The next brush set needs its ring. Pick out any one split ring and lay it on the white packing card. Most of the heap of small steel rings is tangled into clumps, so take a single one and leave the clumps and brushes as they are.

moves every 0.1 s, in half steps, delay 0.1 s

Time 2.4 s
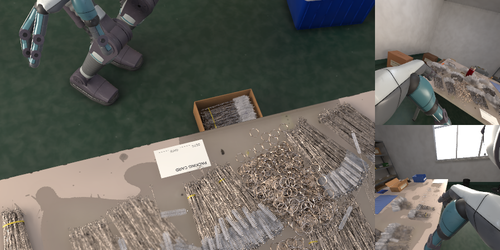C561 R453719412512578439403495476119t521486652i530630654m506630655e366658446 L588743502463559428415510552119t521513652i530370654m506370654e564808619

hold
Ri499500500m500498500
Ri497500500m500476498
Ri494500500m501446482
Ri493500499m502434454
Rm502452449
Rm502479463
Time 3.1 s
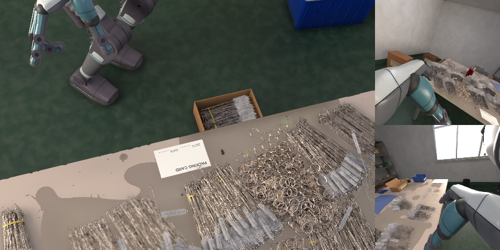C561 R453719412511578439403495476090t521486652i523627654m507565623e366658446 L588743502463559428415510552119t521513652i530370654m506370654e564808619

hold
Rm501498492
Ri499499500m500500494
R512506498500498500500t500503501i499496500e513486501
R530514495498496499500t500507501i500493500e532466500
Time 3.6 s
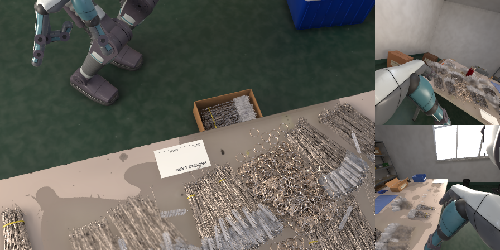C561 R454719412512578439403495475082t521486652i522623655m509554594e366658446 L588743502463559428415510552119t521513652i530370654m506370654e564808619

R557526493497492497500t500510501i500493499e557466482
R581536492497486497500t500511501i500493499e575484460
R594542493498484495500t500510500i500493499e587490452
R594546493496484494500t500510500i500492500e602456477
R592546497496484494500t500511500i500490496e617424505
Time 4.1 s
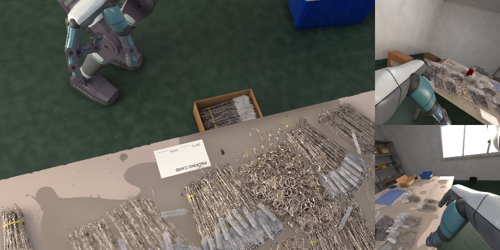C561 R471727411519577439406497467061t522501654i521610655m508555593e382652440 L588743501463559428415510552119t521513652i530370654m506370654e564808619

R594544502496482494500t500509498i501490490e616438502
R597546506496482494500t500510493i502490485
R594552502499482493500t502510486i503491485
R592558501499482493500t502511482i502491490e592528456
R591556505497482492500i502491496e591530462
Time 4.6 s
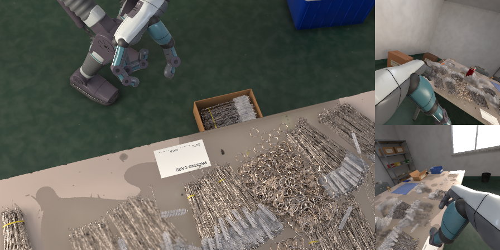C561 R496739411530574439411499455034t523519643i524593637m508555593e412641437 L588743502463559428415510552119t521513652i530370654m506370654e564808620

R591556510496482494500t500507493i500497499
R591558510496482494500t500508498i500496500e599524476
R589560509496482494500t500500502i500499500e585552462
R585566509497482492500t500503501i501493498m500500498e581560462
R581568508497482492500t500497499i500498500m500499500e575566464
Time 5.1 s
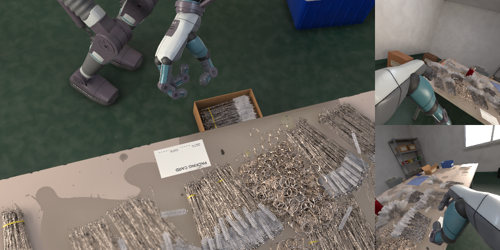C561 R519754413541570441418500443022t524527635i525585635m508555593e438649428 L588743502463559428415510552119t521513652i530370654m506370654e564807619

R582570512497482492500t500502498m500500501e576566469
R577572512498482495500t500505499e569574470
R575576512501482498500t501505499i501496499m500500499e560580471
R572580510504482502500t501500500i500501500m501500500e553582472
R568582509506482502500t500501500i500501500m500500501e544586473
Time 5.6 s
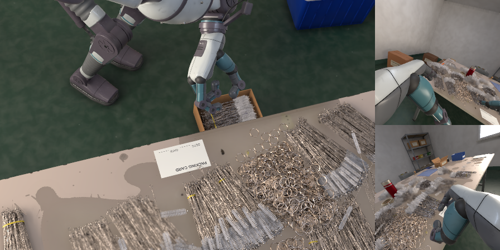C561 R541775416551569448428501431016t525532633i526581634m509554592e461671420 L588743502463559428415510552119t521513652i530370654m506370654e564808619

R562582508507486503500m500500501e544580482
R553584509508490506500e546572489
R544578509507492505500e534576486
R534566507507494505500e524564488
R521552502505498504500e523542497
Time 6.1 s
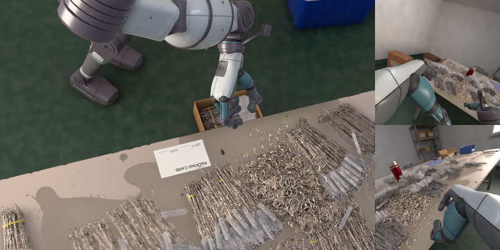C561 R554795419551574456433502426016t524533633i526584635m509554593e471690416 L588743502463559428415510552119t521513652i530370654m506370654e564807620

R513536501e521520502
R508520501502498501500e512512503
R502508501e499508497
Re498502499
R498498499500500500500
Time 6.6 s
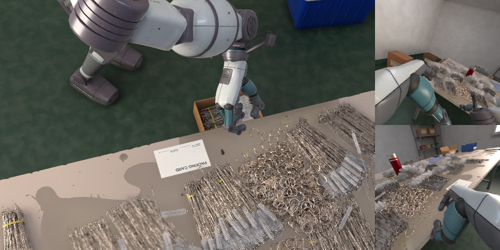C561 R556800419550576458434502425016t524533633i526584635m509554593e474693416 L588742502463559428415510552119t521513652i530370654m506370654e564808620

hold
hold
hold
hold
R501500498
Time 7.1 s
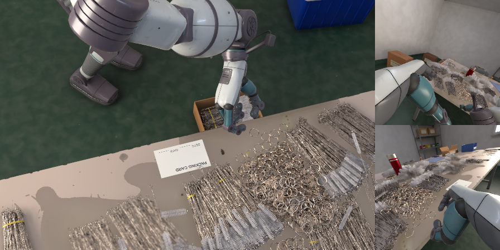C561 R556800419550576458434502425016t524533633i526584635m509554593e474692416 L588743502463559428415510552119t521513652i530370654m506370654e564808620

R505502493
R506502490
R506502490
R505502489
R505502489
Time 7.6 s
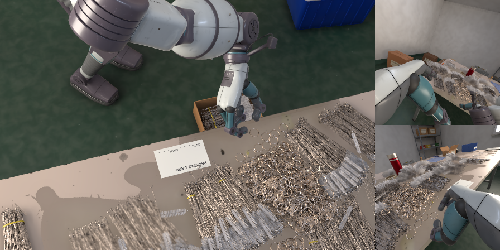C561 R557800417550576458434502425016t524533633i526584635m509554593e474693417 L588743502463559428415510552119t521513652i530370654m506370654e564808620

R505502489
R506502490
R506502490
R506502490
R504502491
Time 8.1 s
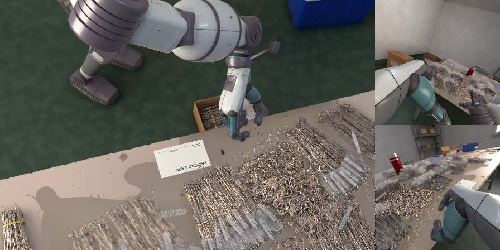C561 R558801414550576458434502425016t524533633i526584635m509554593e474693416 L588743502463559428415510552119t521513652i530370654m506370654e564808620

R503502493
R502502494
R502502494
R502502494e493510495
R502502496e487520490
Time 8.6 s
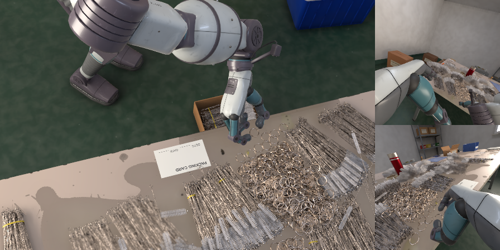C561 R559802413550576458434502425016t524533633i526584635m509554593e474693416 L588743502463559428415510552119t521513652i530370654m506370654e564808620

R500504496e489526491
R500508496e489524491
R499510493e489522491
R500500500e502496501 Le500500500
Ri499501501
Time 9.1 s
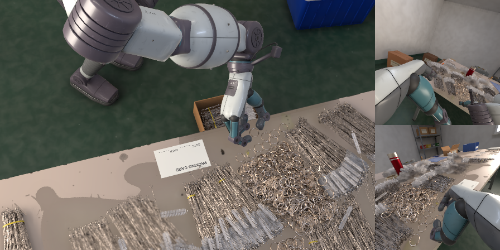C561 R559802412550576457434502425016t525533633i526583634m509554593e471698414 L588742502463559428415510552119t521513652i530370654m506370654e563807620

hold
hold
Ri500500501
hold
hold
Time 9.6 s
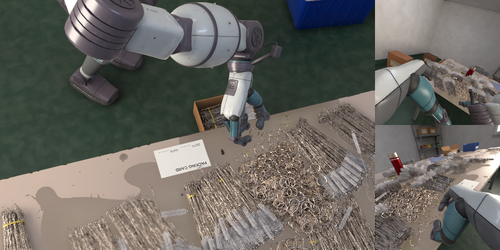C561 R559802412550576458434502425016t524533633i526583635m509554593e472696415 L588743502463559428415510552119t521513652i530370654m506370654e564808620

R500502500
R500504500
hold
Ri499501500
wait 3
R499502502t500504500i500497500
R498502506t500505500i501496500
R498502506i501495500
Ri501496500
Ri500496500
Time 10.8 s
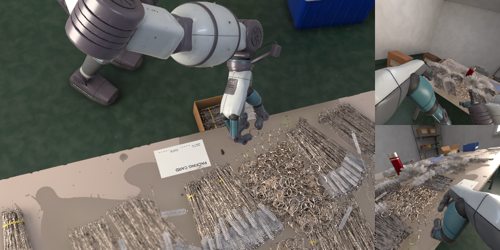C561 R559802413550576458434502425010t525537633i526580635m509554593e472696415 L588743502463559428415510552119t521513652i530370654m506370654e564808620

Rt499501500i500496500
Rt499502500i500496500
R500502500t499503500i500496500
Rt500500499i500499499m500500498
Rm500500497
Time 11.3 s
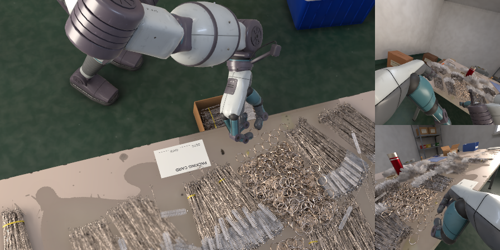C561 R559802413550576458434502425007t525538634i526576636m509554593e472696415 L588742502463559428415510552119t521513652i530370654m506370654e564808620

Rm500500496
hold
hold
R493490497
R483478493
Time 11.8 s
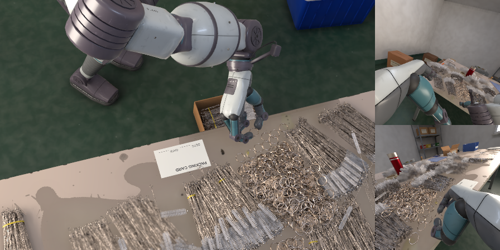C561 R559802413550576458434502425008t525537633i527576635m509554589e472697415 L588743502463559428415510552119t521513652i530370654m506370654e564808620

R466468484t499502500i500499500m500500499
R448466479500502500500
R424470469
R411476463500502500500i500499500e389500476
R400486459500502500500e377508477
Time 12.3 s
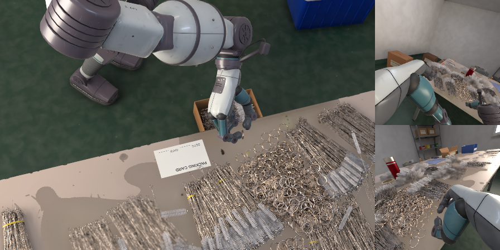C561 R548795409549576457433502426006t524539633i527575635m509554588e459692412 L588743502463559428415510552119t521513652i530370654m506370654e564808620

R417492466t500503501i500498501m500500505e396508485
R456498482500502500500t500505501i500496501
hold
R506500500t500504500i500495500
Rt500504500i501495500 L502502501
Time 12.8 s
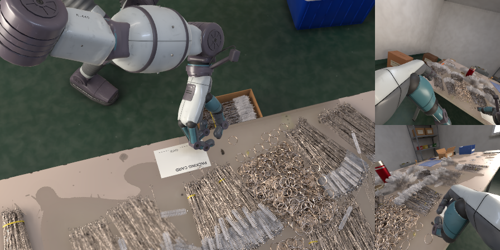C561 R532793402549576457432502426000t524543634i527571636m509554593e439694409 L588742502463559428415510552119t521513652i530370654m506370654e564808619

R500500500t500504500i501495500
Rt500501500i500502500 L500500500
R505494504t500496500i499508500
R512488512t500492500i498511500
R523492523500498500500t500489500i498511500
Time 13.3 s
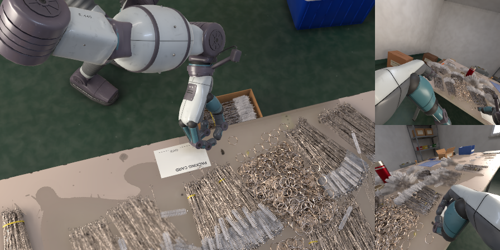C561 R533793402549576457432502427000t524546634i527570636m509554593e440693409 L588743502463559428415510552119t521513652i530370654m506370654e564808619

R533502535t500489501i499510499
R538516539500498500500t500493501 L500500500
R539526538500498500500t500497500
R527530529t500499499i500501500
R517526518
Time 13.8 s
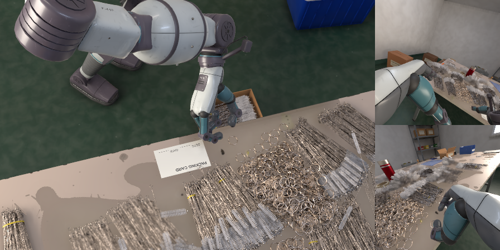C561 R542795411550576457433502426016t524533634i526584635m509554593e456693411 L588743501463559428415510552119t521513652i530370654m506370654e564808619

R505516509
R503506503
hold
hold
hold
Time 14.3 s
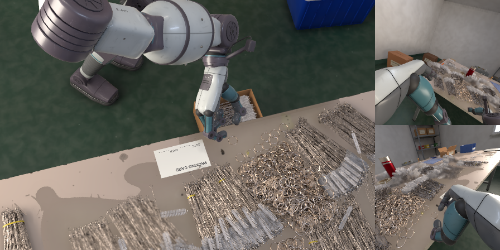C561 R543798413550576458433502425016t524533633i526584635m509554593e458694411 L588743502463559428415510552119t521513652i530370654m506370654e564808619

R499500497
R502502494
R504502491
R506504490e495508496
R505504489e496506498
R505504489e500504500
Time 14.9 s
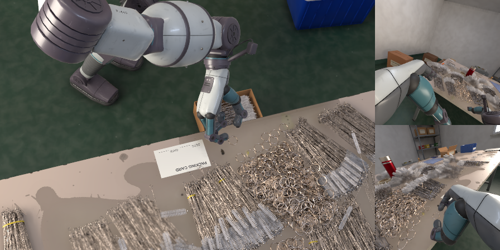C561 R544798411550576458433502425016t524533633i526584635m509554593e458694411 L588742502463559428415510552119t521513652i530370654m506370654e564808619

R504504491
R506500492
R501504492
R502504494
R502504496
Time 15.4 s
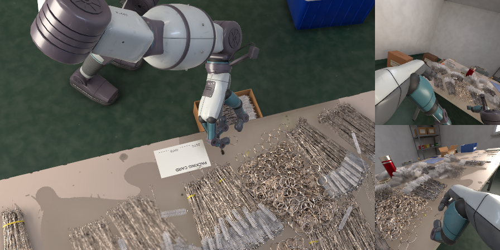C561 R545799409550576458433502425016t524533633i526584635m509554593e458695411 L588742502463559428415510552119t521513652i530370654m506370654e564808619

R501504498
R498506495
R499510493
R499510493
R500510494
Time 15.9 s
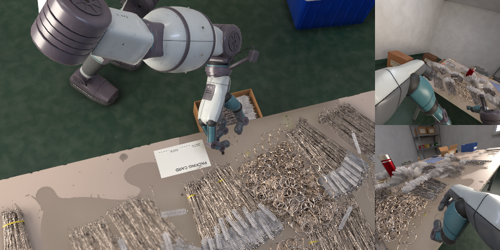C561 R545801408550576458433502425016t524533633i526584635m509554593e458695411 L588743502463559428415510552119t521513652i530370654m506370654e564808619

R499508493
R499510493
R500500500
R501498503i499501501
Ri499501501
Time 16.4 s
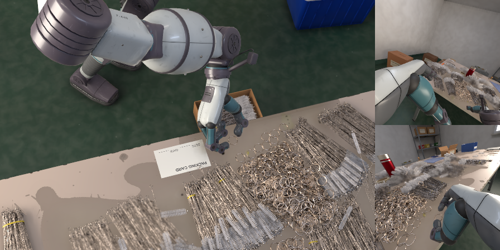C561 R545802407550576458433502425016t524532633i526584635m509554593e458696411 L588743502463559428415510552119t521513652i530370654m506370654e564808619

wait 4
R500502500
hold
hold
Rt500504500i500497500
R501502498t500505500i501495500
hold
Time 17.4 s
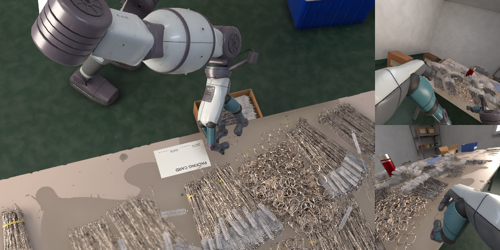C561 R545802407550576458433502425015t524533633i526584635m509554593e458696411 L588743502463559428415510552119t521513652i530370654m506370654e564808619

Ri501495500
Ri500495500
Rt500501500i500495500
R501502498t500502500i501495500
Rt500499499i500499499m500500499
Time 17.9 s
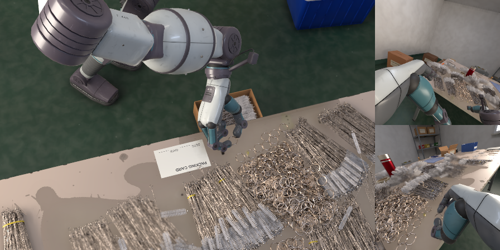C561 R545802407550576458433502425008t524537633i526576635m509554593e458696411 L588743502463559428415510552119t521513652i530370654m506370654e564808619

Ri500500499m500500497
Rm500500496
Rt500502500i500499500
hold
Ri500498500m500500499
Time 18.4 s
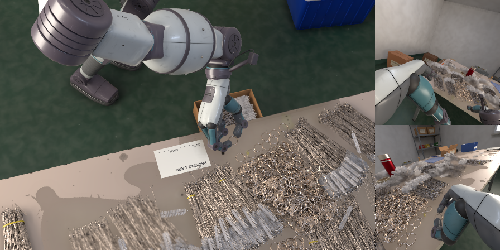C561 R545802407550576458433502425008t524536633i527576635m509554589e458696411 L588743502463559428415510552119t521513652i530370654m506370654e564808619

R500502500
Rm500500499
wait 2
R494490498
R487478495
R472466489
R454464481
